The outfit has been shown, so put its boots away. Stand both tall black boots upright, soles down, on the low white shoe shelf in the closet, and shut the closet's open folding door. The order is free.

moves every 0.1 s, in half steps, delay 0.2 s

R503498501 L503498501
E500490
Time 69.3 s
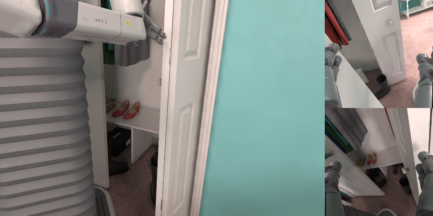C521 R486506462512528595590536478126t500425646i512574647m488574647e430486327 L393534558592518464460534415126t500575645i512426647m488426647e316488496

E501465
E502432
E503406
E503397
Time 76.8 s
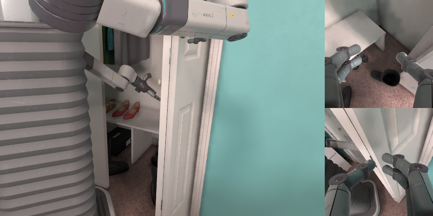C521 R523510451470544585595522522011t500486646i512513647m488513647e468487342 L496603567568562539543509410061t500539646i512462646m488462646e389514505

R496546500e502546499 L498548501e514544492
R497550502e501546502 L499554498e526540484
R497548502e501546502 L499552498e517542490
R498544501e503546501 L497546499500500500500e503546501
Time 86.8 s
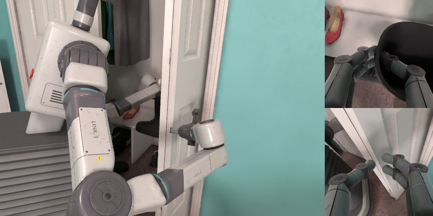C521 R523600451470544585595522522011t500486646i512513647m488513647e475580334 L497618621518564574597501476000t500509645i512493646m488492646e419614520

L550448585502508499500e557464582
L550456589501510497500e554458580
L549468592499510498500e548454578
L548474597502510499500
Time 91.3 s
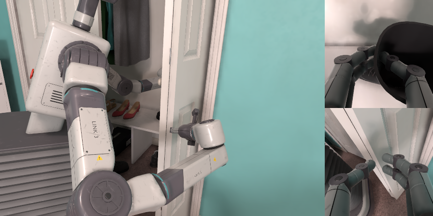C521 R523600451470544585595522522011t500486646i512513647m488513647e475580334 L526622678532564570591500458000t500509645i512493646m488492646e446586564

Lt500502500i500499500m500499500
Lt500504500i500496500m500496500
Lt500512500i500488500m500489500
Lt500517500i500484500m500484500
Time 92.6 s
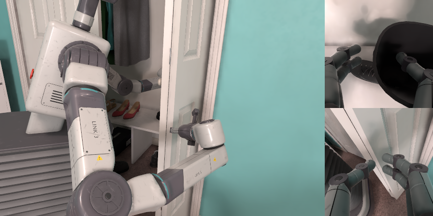C521 R523600451470544585595522522011t500486646i512513647m488513647e475580334 L527622678532564570591501458060t500539645i512462647m488462647e446586564

L498492497
L497488495
L496484493
L493476488
L491464482
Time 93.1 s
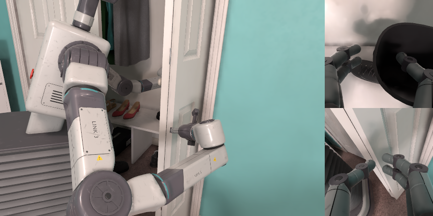C521 R523600451470544585595522522011t500486646i512513647m488513647e475580334 L526620677532564570591501458060t500539645i512462647m488462647e446586564

L486454473
L480448463
L472452454499498498500
L464462449
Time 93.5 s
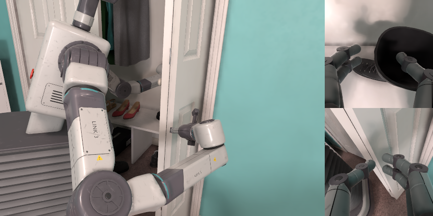C521 R523600451470544585595522522011t500486646i512513647m488513647e475580334 L524613673532564570591500458060t500539645i512462647m488462647e444590562

L447488448499494498500
L432518450499492498500
L426548463498490497500e448546457
L422570480499488494500e446538462
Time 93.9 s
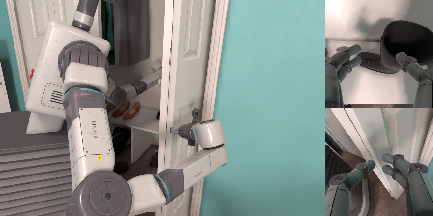C521 R523600451470544585595522522011t500486646i512513647m488513647e475580334 L515608663531564570592499460060t500539645i512462647m488462647e439598554

L426582498499486494500e453528470
L433586509499486494500
L438584514500488496500
L443580518500488496500
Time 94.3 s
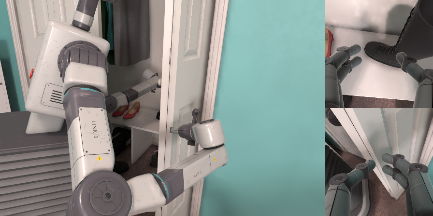C521 R523600451470544585595522522011t500486646i512513647m488513647e475580334 L499623660528564572595495468060t500539645i512462647m488462647e427607546

L451566520500490496500
L462554519498492497500
L472538512499494498500
L480526510
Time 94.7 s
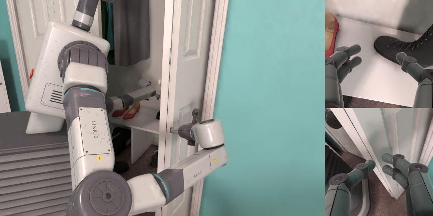C521 R523600451470544585595522522011t500486646i512513647m488513647e475580334 L488640665524564573597491476060t500539645i512462647m488462647e422609543

L489514505500498500500e494500506
hold
hold
hold
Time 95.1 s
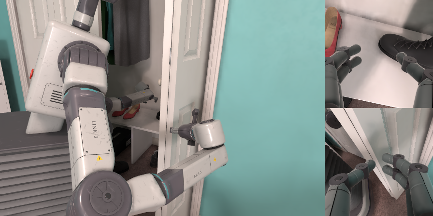C521 R523600451470544585595522522011t500486646i512513647m488513647e475580334 L485645667523564574597491478060t500539645i512462647m488462647e421609544

hold
hold
L498498501
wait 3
Le517496497
L498496501e549492480
Le577486469
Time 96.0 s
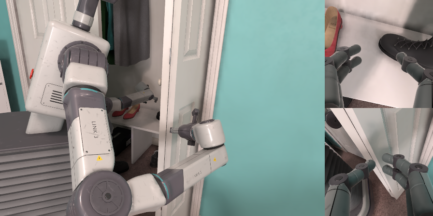C521 R523600451470544585595522522011t500486646i512513647m488513647e475580334 L485645667522564574597491478060t500539645i512462647m488462647e420609544

Le590480466
Le588472472
Le589464476
Le586456483
